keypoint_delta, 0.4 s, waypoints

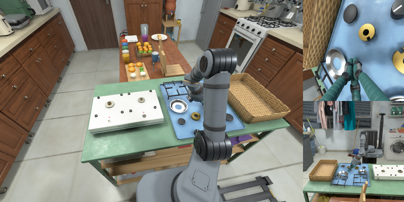R 361 645 578, 54 82 20, -8 29 -95, 2. Base. Head -10 47. Camera 668, 0 73 68, 100 0 0

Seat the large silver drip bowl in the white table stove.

R486479498499502495500499504 B500500500
